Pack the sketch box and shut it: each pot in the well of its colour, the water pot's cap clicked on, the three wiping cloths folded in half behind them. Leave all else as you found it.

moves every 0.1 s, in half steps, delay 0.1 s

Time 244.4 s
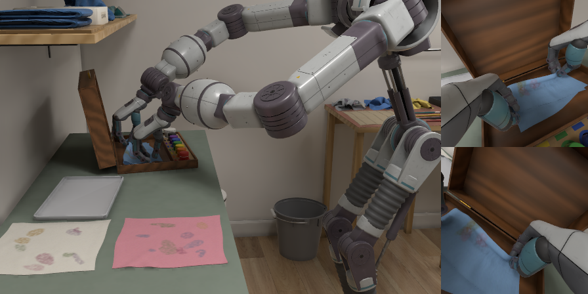C517 R411632702499600500405499469000t522552651i529571654m506568653e514526777 L441633659506594533597487519005t522454653i530430655m505428656e539571557

L513500508m501501499
L513500508m500501499
L513500508m500501499
L513502508
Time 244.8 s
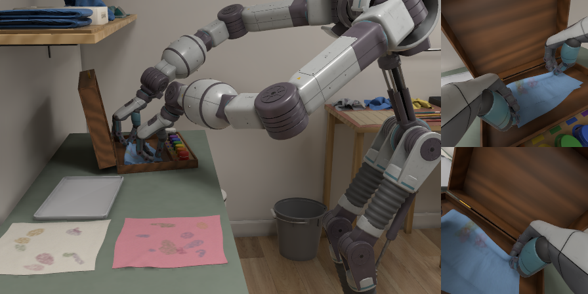C517 R411632702499600500405499469000t522552651i529571654m506568653e514526777 L443633661506594533597487519004t522454653i530430655m506429655e539572557

L513502508
L513504508
L509502508
L505502505
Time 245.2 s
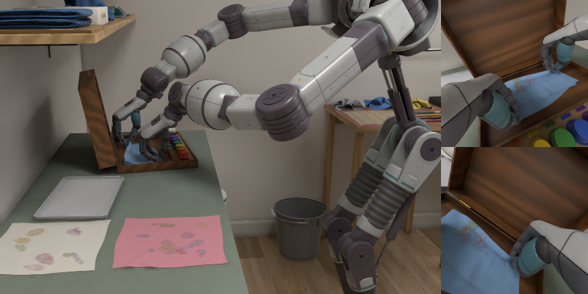C517 R411632702499600500405499469000t522552651i529571654m506568653e514526777 L446633662506594533597487519004t522454653i530430655m506430654e540573557

hold
hold
L500496500
L500490500
L498478498
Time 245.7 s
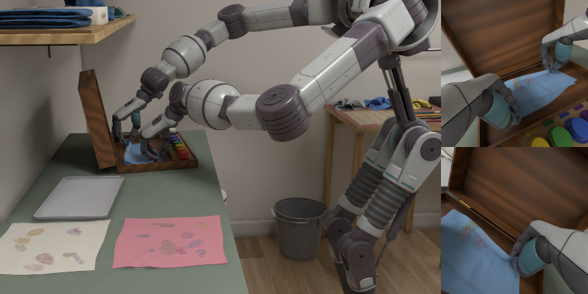C517 R411632702499600500405499469000t522552651i529571654m506568653e514526777 L446632663506594533597487519004t522454653i530430655m506430654e540573557

L495472495500498498500
L488474486
L483482479
L478486472
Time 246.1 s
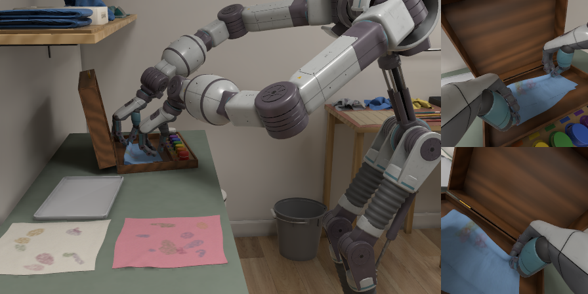C517 R411632702499600500405499469000t522552651i529571654m506568653e514526777 L444627660507594533597486520004t522454653i530430655m506430654e539570556

L476488472
L476490472
L480490474
L485492481e497486491
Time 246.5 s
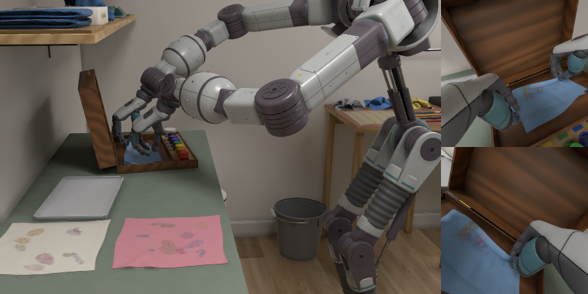C517 R411632702499600500405499469000t522552651i529571654m506568653e514526777 L439625654507594533597486520004t522454653i530430655m506430654e539568554

L490494488
L495498495
hold
hold
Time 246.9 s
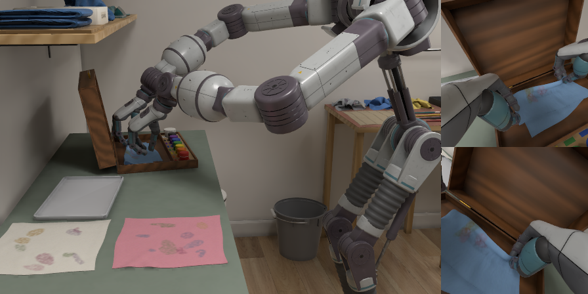C517 R411632702499600500405499469000t522552651i529571654m506568653e514526777 L438624653507594533597486520004t522454653i530430655m506430654e539567553

hold
L500502502
L501506504
L501512508
L500516510
L500518514500500502500
